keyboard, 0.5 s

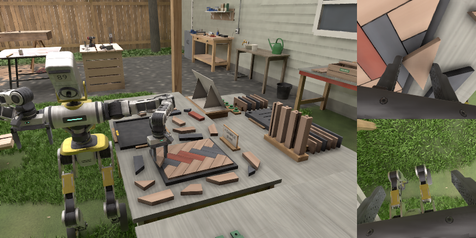R -606 511 900, 0 100 0, -96 0 -29, 110. L -96 676 1045, 0 100 0, -88 0 -47, 47. Base. Camera 749, 0 41 91, 100 1 0

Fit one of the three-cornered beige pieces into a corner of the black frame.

L> x10 B -155 -2 1.6
